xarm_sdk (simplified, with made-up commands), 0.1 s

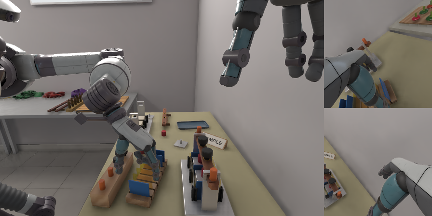R 680 -611 430, 0 0 -100, 100 0 0, 119, tips 21 -14 152, 30 130 154, 6 130 155. L 532 -357 112, -4 -5 -100, -79 61 0, 69, tips 22 5 154, 22 -116 155, 8 -54 93. Base. Camera 446 -784 461, 35 88 -32, 93 -37 -2
right.set_servo_cartesian([679.5, -611.5, 430.1, -179.9, 0.0, 90.0])
right.set_gripper_position(850)
right.move_thumb(21.3, -13.6, 151.9)
right.move_index(29.9, 129.6, 153.6)
right.move_middle(5.7, 130.3, 154.5)
left.set_servo_cartesian([531.9, -356.9, 112.0, 179.9, -4.0, -127.5])
left.set_gripper_position(495)
left.move_thumb(21.8, 4.8, 153.7)
left.move_index(21.8, -115.5, 154.6)
left.move_middle(8.2, -54.3, 92.9)
base.move(0.0, 0.0, 0.0)

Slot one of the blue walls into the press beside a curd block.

right.move_thumb(21.2, -13.5, 151.9)
left.set_servo_cartesian([531.8, -356.9, 103.5, 179.9, -4.0, -127.5])
left.set_gripper_position(420)
left.move_thumb(21.7, -5.0, 153.6)
left.move_index(21.8, -110.6, 154.6)
left.move_middle(8.2, -54.2, 92.8)
base.move(-0.1, 0.2, 0.0)
